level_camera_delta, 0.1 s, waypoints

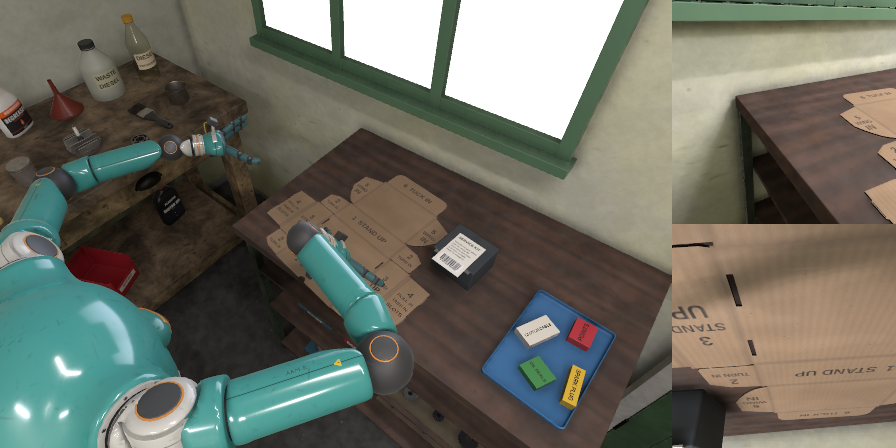R 8 850 630, 42 82 40, -67 -2 74, 126, tips 0 -102 126, 12 102 129, -12 102 129. L -270 770 1012, 93 17 33, 33 1 -94, 126, tips 0 102 126, 12 -102 129, -12 -102 129. Base. Camera 1735, -3 75 66, 100 4 0

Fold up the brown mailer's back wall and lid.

R531540511506501495500t500500500i500500500m500500500 L500501503t500500500i500500501m500500501 B500500500
